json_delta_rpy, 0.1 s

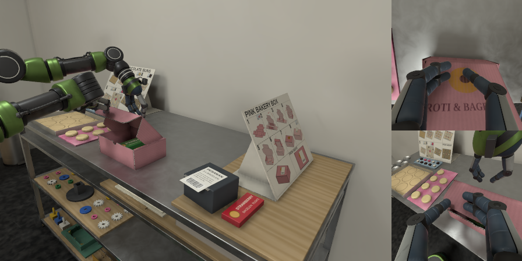R 515 73 207, 64 59 -50, 67 -74 0, 22, tips 0 -20 146, 12 19 147, -12 19 147. L 678 77 154, 21 -4 -98, 16 -98 8, 22, tips 0 20 146, 12 -19 146, -12 -19 146. Base. Camera 190 -832 463, 62 70 -35, 76 -65 2

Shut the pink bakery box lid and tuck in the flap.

{"right": {"position": {"x": 0.1, "y": -0.4, "z": 0.0}}}
